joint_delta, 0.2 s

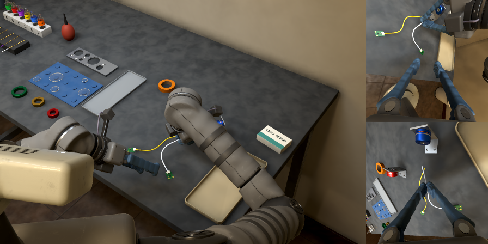R joints 39 39 -35 107 75 -115 -36, 614 -276 54, 46 -2 -89, -83 -36 -43, 0. L joints 60 15 -70 107 -144 76 28, 477 -167 96, 20 -65 -73, -59 -67 44, 40. Camera -258 -198 968, 71 -7 -70, -11 -99 -2

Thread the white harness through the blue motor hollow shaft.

R473496519507416539571499
